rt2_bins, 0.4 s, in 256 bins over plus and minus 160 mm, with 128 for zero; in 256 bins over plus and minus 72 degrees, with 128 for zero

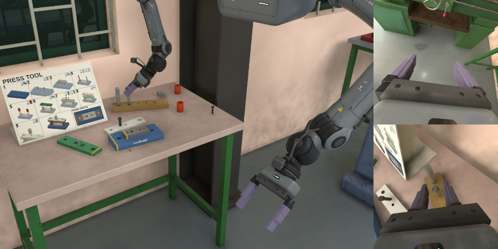R 129 -637 99, 49 -52 -70, -73 -68 0, 39. L 528 378 194, 73 -13 -67, -18 -98 0, 94. Base. Camera 1185 748 854, -64 -60 -48, -69 73 1

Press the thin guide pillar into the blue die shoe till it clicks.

0 128 128 125 128 128 128 150 128 128 128 128 128 128 0 128 128 128
